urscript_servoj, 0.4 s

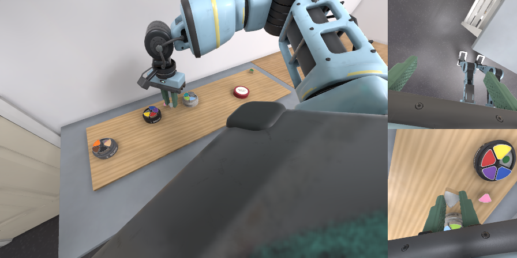R joints 146 47 -120 106 -75 75 120, 503 -258 907, -1 1 -100, 92 38 0, 23. L joints 6 114 39 132 115 -85 53, 360 318 998, -1 0 -100, 0 -100 0, 110. Torso joints 360. Base. Head -46 54. Camera 181 -52 1251, 41 -42 -81, -72 -70 0
servoj([2.5516, 0.8264, -2.0967, 1.8520, -1.3165, 1.3169, 2.0923]) # right
rq_move(202) # right
servoj([0.1119, 1.9896, 0.6802, 2.2973, 2.0095, -1.4824, 0.9293]) # left
rq_move(0) # left
set_torso([0.360])
set_base([0.000, 0.000, 0.0000])
set_head([-0.7999, 0.9486])

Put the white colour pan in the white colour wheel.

servoj([2.5362, 1.0341, -2.1154, 1.7297, -1.3765, 1.3861, 1.3127]) # right
rq_move(209) # right
servoj([0.1115, 1.9905, 0.6802, 2.2973, 2.0092, -1.4821, 0.9296]) # left
set_base([0.000, 0.000, -0.0001])
